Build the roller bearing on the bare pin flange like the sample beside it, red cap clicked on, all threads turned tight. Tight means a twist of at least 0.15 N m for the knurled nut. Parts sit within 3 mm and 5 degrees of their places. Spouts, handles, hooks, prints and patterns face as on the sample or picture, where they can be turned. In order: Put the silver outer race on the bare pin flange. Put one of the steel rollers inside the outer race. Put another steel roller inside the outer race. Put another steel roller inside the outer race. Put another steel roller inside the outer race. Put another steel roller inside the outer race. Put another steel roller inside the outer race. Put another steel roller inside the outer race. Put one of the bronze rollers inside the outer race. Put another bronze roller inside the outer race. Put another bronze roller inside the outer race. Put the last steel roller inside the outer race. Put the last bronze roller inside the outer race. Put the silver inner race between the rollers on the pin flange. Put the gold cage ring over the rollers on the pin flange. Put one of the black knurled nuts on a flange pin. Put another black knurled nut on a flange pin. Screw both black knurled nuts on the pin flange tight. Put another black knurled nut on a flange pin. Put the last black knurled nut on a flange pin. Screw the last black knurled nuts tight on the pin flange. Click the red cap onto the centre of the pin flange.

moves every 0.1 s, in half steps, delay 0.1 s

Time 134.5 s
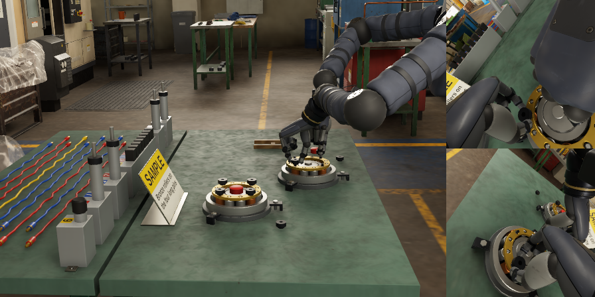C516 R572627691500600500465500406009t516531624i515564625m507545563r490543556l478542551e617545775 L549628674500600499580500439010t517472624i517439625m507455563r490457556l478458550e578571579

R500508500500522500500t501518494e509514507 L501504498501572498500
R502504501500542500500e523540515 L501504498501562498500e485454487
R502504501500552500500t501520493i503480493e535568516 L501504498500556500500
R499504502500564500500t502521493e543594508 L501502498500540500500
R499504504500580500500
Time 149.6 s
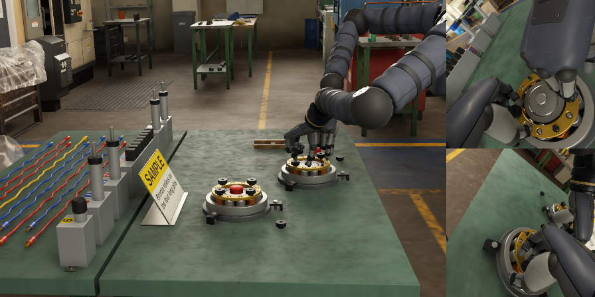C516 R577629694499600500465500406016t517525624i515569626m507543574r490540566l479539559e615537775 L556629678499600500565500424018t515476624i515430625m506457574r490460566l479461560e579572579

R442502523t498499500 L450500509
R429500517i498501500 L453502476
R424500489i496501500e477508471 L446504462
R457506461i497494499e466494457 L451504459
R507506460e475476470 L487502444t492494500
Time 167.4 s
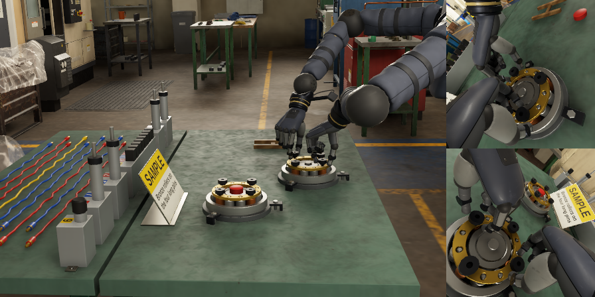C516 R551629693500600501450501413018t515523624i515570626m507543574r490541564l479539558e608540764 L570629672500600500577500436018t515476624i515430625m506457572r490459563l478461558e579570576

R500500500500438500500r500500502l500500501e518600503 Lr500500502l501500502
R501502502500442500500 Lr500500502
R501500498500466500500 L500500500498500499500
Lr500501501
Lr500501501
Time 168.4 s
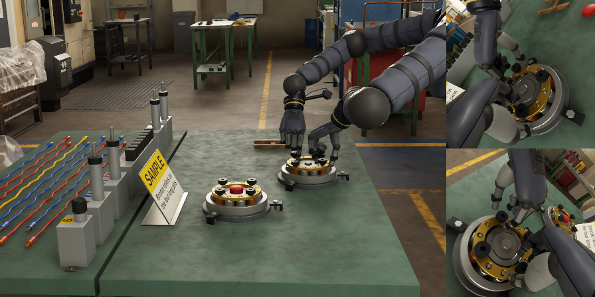C516 R558629690500600501485501401018t515523624i515570626m507543574r490541566l478538559e611554765 L573629671499600500579500439021t515476624i515424626m506457574r490460566l479461560e580571575

R508500552 L529502537i500506499e486518544
R476500539498500499500 L492502550i500508499
R453502518e486508477 L456500537i500503499
R437500509e479506465 L453500497i500501500
R431498501e478504460 L459500461i500499500
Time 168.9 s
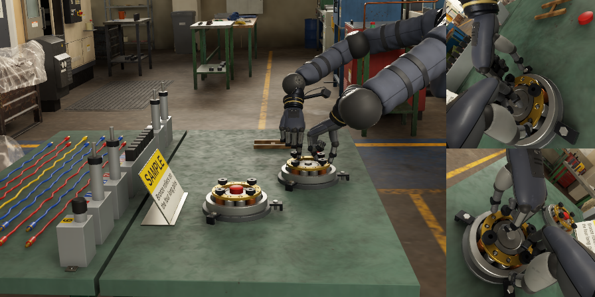C516 R551629697500600500486500401022t515523624i516578627m507543574r490541566l478538559e611556765 L569629678500600499579500439017t515476624i515431625m506457574r490460566l479461560e576572582

R457500469i499490498e477504456 L457500453
R492502448e483502466 L469500450t492497499
R524500461i500499500e498494499 L504498449t491490499
R547500482i500501500e513488529 L541500466t497495499
R561500490e517486536 L547500503t500499500
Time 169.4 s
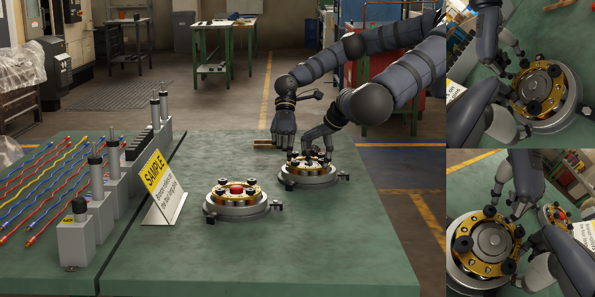C516 R550629690500600501485501401020t509521624i515569625m507543574r490541566l478538559e609555761 L568629666500600500579500439017t514476624i515430625m506457574r490460566l479461560e581567571

R564500502t507503500e519488537 L542500535
R543500531t510509500e527492543 L543500547
R508498552t504505500 L531500550
R477500537t500501500 L490500549i501508499
R454500516 L457500534i500503500
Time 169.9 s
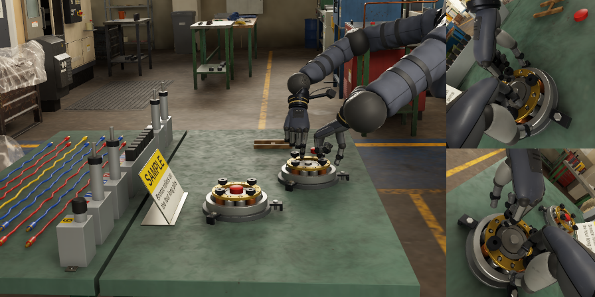C516 R556629697501600500486500401017t516524624i516570625m507543574r490541566l478538559e613554769 L573629678500600499579500439017t515476624i515430625m506457574r490460566l479461560e577574582

R439500510 L454500495i500501500
R432500504 L458500465
R459504470i499491499 L457500454e509470453
R492502448 L469500450t492498500e512470449
R522500460i500499500e496488501 L503500445t491491499e522480450
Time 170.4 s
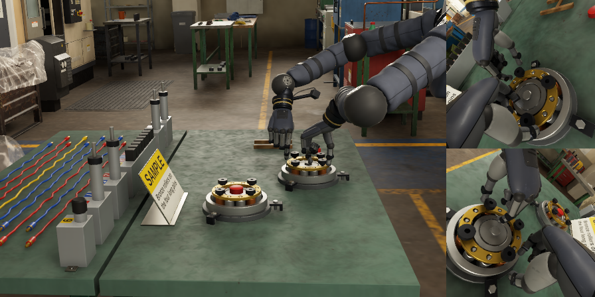C516 R546629692500600500485500401017t515524624i515569625m507543574r490541566l478538559e608557758 L564629670500600499579500439023t517481625i515430625m506457574r490460566l479461560e579568575

R545500482e511482528 L541502464t496493499e520496466
R561498490e517484536 L547500503t499498500
R564498502e519488537 L542498537
R545500532498500499500t511509500e525494543 L543500547t501501500
R510500553t504505499 L532500549
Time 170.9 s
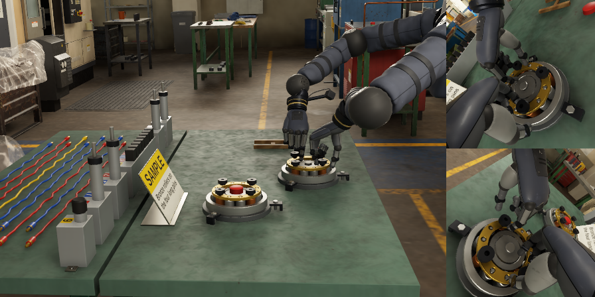C516 R558629694499600501485500401018t516524624i515569625m507543574r490541566l478538559e612553767 L575629673500600500579500439019t514476624i514426626m506457574r490460566l479461560e579572577

R477500537t501501500 L490500549i502508499
R452500515t499500500 L457500536i500503500
R439500510 L453500497i500501500
R432500504t499500500 L458500463
R459504470i499491499e472500453 L459502453
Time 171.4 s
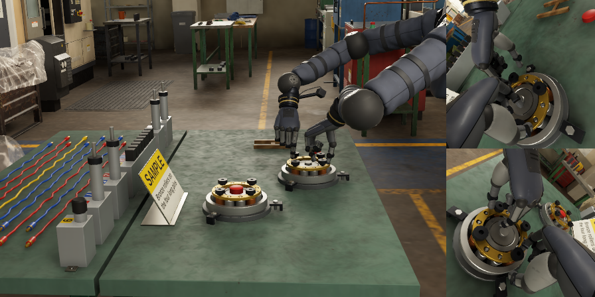C516 R547629697500600500485500401018t516524624i515572625m507543574r490541566l478538559e610556762 L568629676500600500579500438020t522479625i515431625m506457574r490460566l479461560e577572580

R492500448i499497500 L469502450t492497500
R521498462i500499500 L503500447t491490499
R545500482i500501500 L541500464t496493499e518492466
R561500490 L547500503t500498500
R564500502 L542500537t501500500
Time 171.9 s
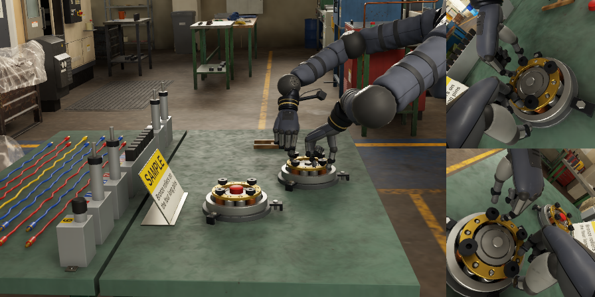C516 R552629690499600501485501401025t506516624i515570625m507543574r490541566l478538559e609554763 L570629667500600500579500439016t514475624i515431625m506457574r490460566l479461560e581569572

R547500532t512509500 L543500547t501501500
R511498551t505505500 L534500549
R477500537t501501500e505502505 L490500549i501508499
R451500517t498500500 L455498535i500502500
R439500510 L453500497
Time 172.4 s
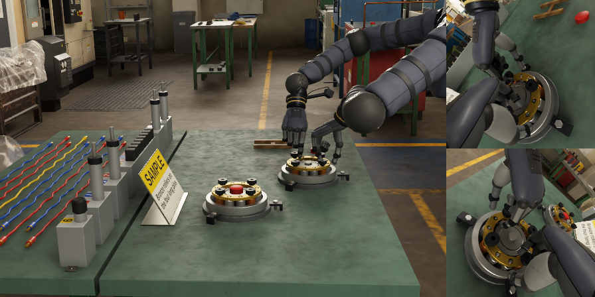C516 R555629697500600500486500401019t516524624i516574626m507543574r490541566l478538559e612555767 L571629679499600499579500439017t515476624i515431625m506457574r490460566l479461560e577574584

R434500504i499495500 L460502464e505474462
R459502470i499491499 L457502453e507466452
R492500446i500497500 L467500447t492498500
R524500461 L503500445t491491499
R545500482 L541502464t496493499
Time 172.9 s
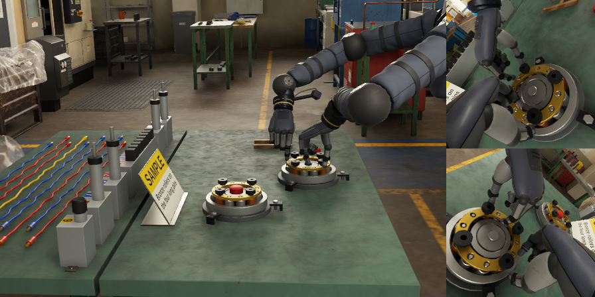C516 R548629690500600501485501401018t511523624i515569626m507543574r490541566l478538559e608556759 L566629666500600500579500439018t515477624i515430626m506457574r490460566l479461560e580568572

R561500490e514484533 L547500503t499498500
R564500502t508503500e519484537 L542498537
R545500532t512509500e524490540 L544500550t501501500
R510500553t505505500 L533502551
R477500537t500501500 L490502549i502508499
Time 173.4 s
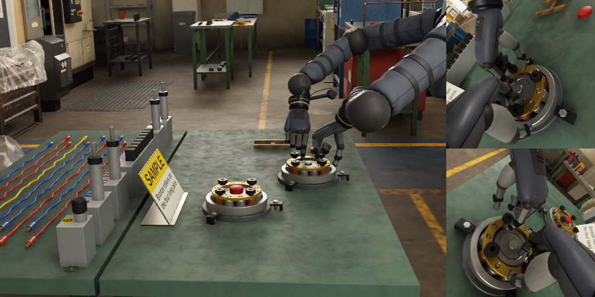C516 R558629695499600500485500401017t517524624i515569626m507543574r490541566l478538559e613553769 L576629675500600499579500439018t515476624i515429626m506457574r490460566l479461560e579574580

R452500515 L455500533i500502499
R437500509i499501500 L454500495
R432500504i499497499 L460500464i499499500
R459504470i499491499 L457500454e507468452
R492500448i500497499 L466500451t492497500
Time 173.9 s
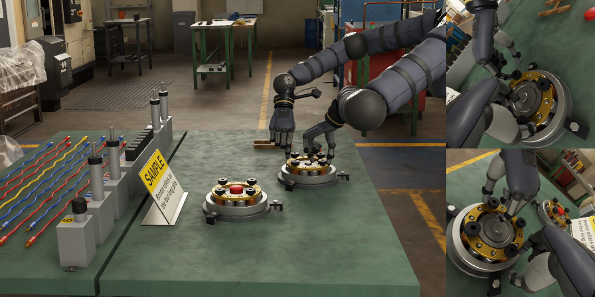C516 R546629695500600500485500401017t516524624i515570625m507543574r490541566l478538559e609557760 L566629673501600499579499438026t523485625i515430625m506457574r490460566l479461560e578570577

R523500463i500499500e498488501 L505500447t491490499
R547500482i500501500e509480527 L543500464t496494499
R561498490 L547500503t500499500
R564500502 L542498537
R546500530t510509500 L543498547
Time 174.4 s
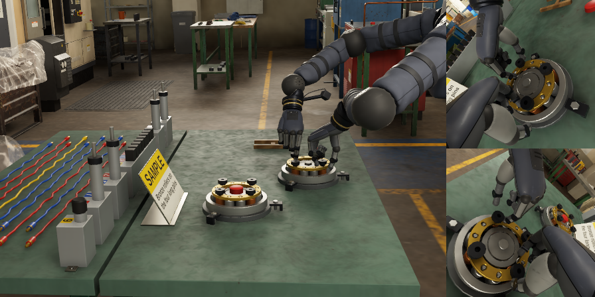C516 R558629690500600500485500401020t514522625i515570625m507543574r490541566l478538559e610553765 L573629671499600500579500439021t514476624i513423626m506457574r490460566l479461560e581571574

R510498553 L531500550i502506500
R477498537t500501500 L490502549i502509499
R452500515e486508477 L457500534i500503500e481492530
R439502510e479508465 L454500495
R432500504e476506460 L458500465i499499500
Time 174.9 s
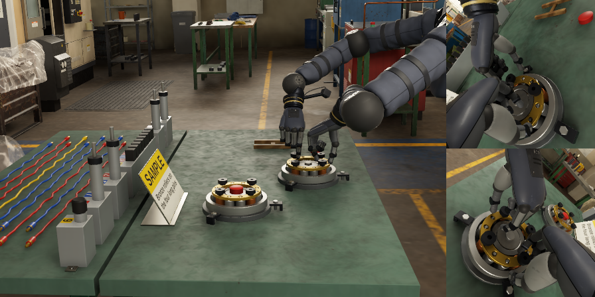C516 R551629697500600500486500401021t515524624i515577626m507543574r490541566l478538559e611555765 L569629677500600499579500439017t515476625i515431626m506457574r490460566l479461560e577573582

R459502470i499491499e474506453 L457502454
R492500448i500497500e481500465 L469500450t492497499
R524500461e498492499 L503500445t491490499
R545502482e511488526 L541502464t496494499
R559500490e515488533 L546500505t500499500
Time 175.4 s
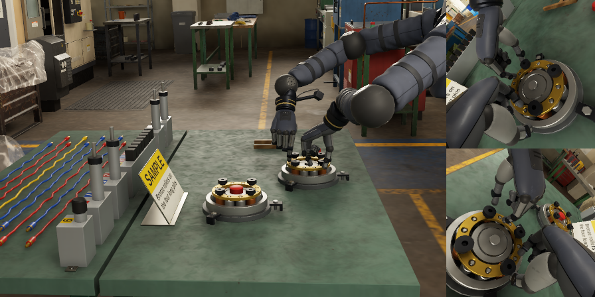C516 R551629690499600501485501401023t506519624i515570626m507543574r490541566l478538559e608554761 L569629666500600500579500439017t514476624i515430625m506457574r490460566l479461560e582568570

R563500489t507503500e515490529 L535498529
R541498489t511509500e506492514 L521498522
Rt505507499
Rt501501500 Li502507499
R500500500t499500500 Li502509499
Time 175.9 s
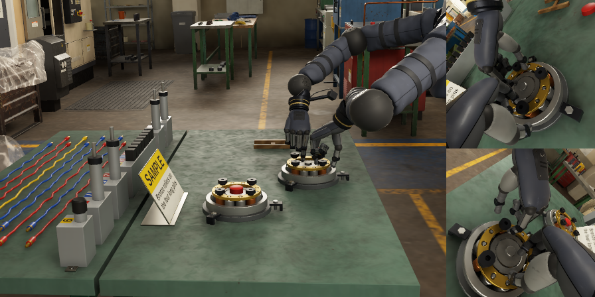C516 R557629688500600500485500401016t517525624i515570626m507543574r490541566l478538559e610552764 L572629669499600500579500439021t515476624i514424626m506457574r490460566l479461560e580571574

R504500514 L512500508i502510499
R508500544t499499500 L530500527i502511499
R501498556 L527500543i502513498
R479498538 L492502550i502513498
R454500516 L457500534i500501500
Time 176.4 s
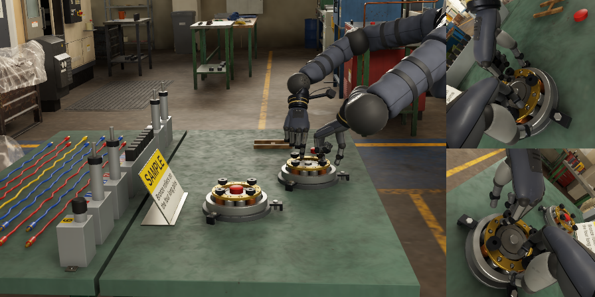C516 R556629697500600500486500401018t515524624i516570626m507543574r490541566l478538559e613554769 L573629679500600499579500439015t515476624i516436624m506457574r490460566l479461560e578575582

R437502509e481508465 L452500495i499495501
R431500503 L458500463
R456502471i499491498 L457502454
R492502448i500497499 L469502450i499498500e512470451
R524500461i500499500 L505500447t491490499
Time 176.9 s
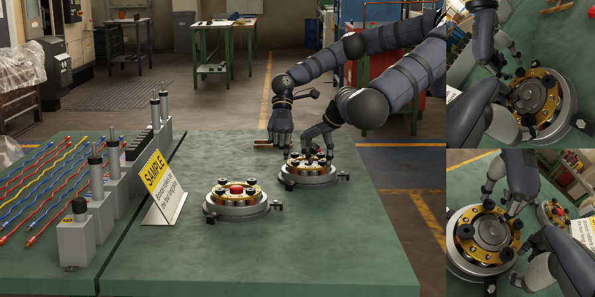C516 R546629692500600500485500401017t515524624i515569625m507543574r490541566l478538559e607556758 L564629670500600499579500439022t517481625i515431625m506457574r490460566l479461560e579569574

R547500480i500501500 L541500464t497494499
R561498490e515480535 L547498503t500498500
R564500502t507503500e517480536 L542498537t501500500
R545500532t510510500 L543500547
R508498552t504505500 L531502550i501506500
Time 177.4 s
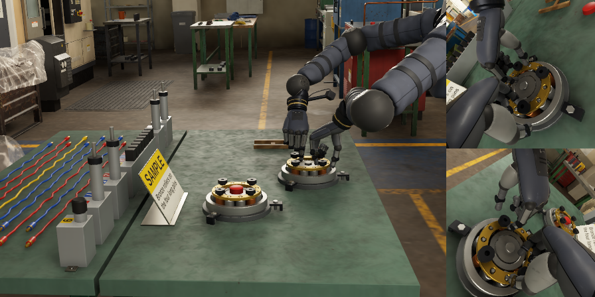C516 R558629692500600500485500401019t515523624i515570625m507543574r490541566l478538559e612552767 L574629672499600500579500439020t515476624i514424626m506457574r490460566l479461560e580573577

R477498537t500501500 L490500549i502509499
R454500516 L457500534i501503500
R439502510 L454500495e492480491
R432500504 L458500465i500499500e502470463
R456502471i499491500 L457502454
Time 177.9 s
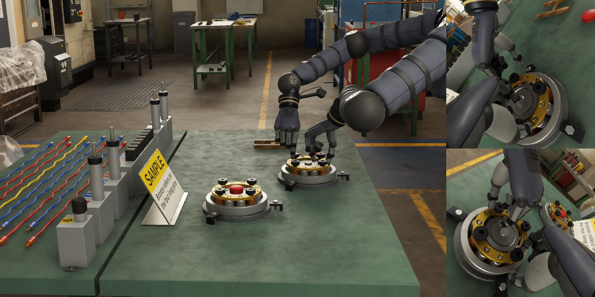C516 R547629697500600500485500401019t515524624i515572625m507543574r490541566l478538559e610555762 L568629676500600500579500438020t522478625i516431626m506457574r490460566l479461560e578572580

R490502447i500497500 L469500450t492498500
R524500461i500499500e494488498 L503500445t491491499
R547500480 L541502464t495493499
R561500490 L546500505t499498499
R564500502t508502500 L542498537i499500500
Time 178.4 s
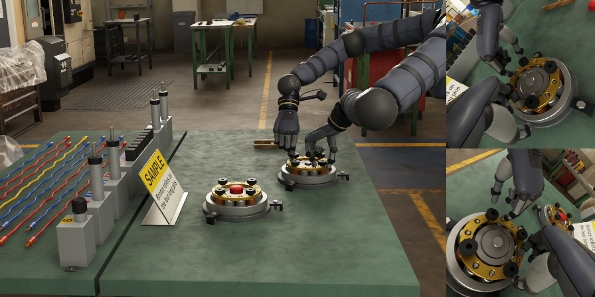C516 R553629689499600501485501401024t500518623i515569625m507543574r490541566l478538559e609553763 L570629668500600500579500439017t514475624i515429625m506457574r490460566l479461560e582570571

R551500533t516505501 L544498550t501501500
R519496549t513508500e523494536 L537498552i501504500e482524555
R479498536t504503500 L495500548i502507499e478508550
R450500515t499500500 L453502532i501502500
R437502509 L449502496
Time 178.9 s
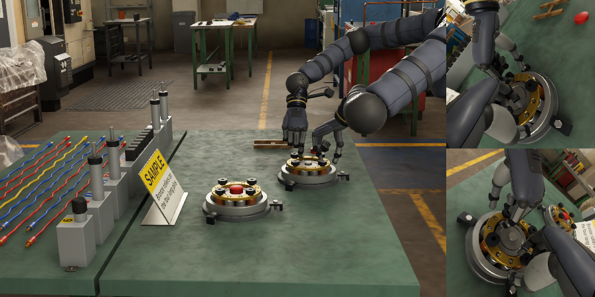C516 R554629696501600500487500401019t517524624i517574626m507543574r490541566l478538559e612554767 L570629679499600499579500439018t515476624i516430625m506457574r490460566l479461560e578575583

R432500506 L458500465i499500500
R453502474i499492499 L459500455
R490502447 L469500450
R524500461e496488499 L502500442t487492499
R545500480e511482528 L536500460t490490499
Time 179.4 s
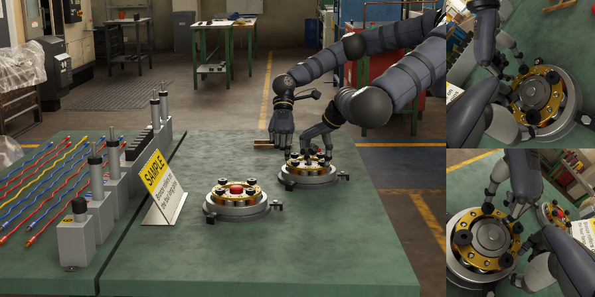C516 R548629690500600500485500401018t514523624i515570625m507543574r490541566l478538559e608555759 L565629667500600499579500439019t516478624i515430625m506457574r490460566l479461560e581569572

R560500488e517484536 L545500502t498497500
R564500502e515484533 L542498537t501500500
R551500533t516507501 L544500550
R515496550t510508500 L536500550e483524553
R478500535t502502500 L491500545i502507499
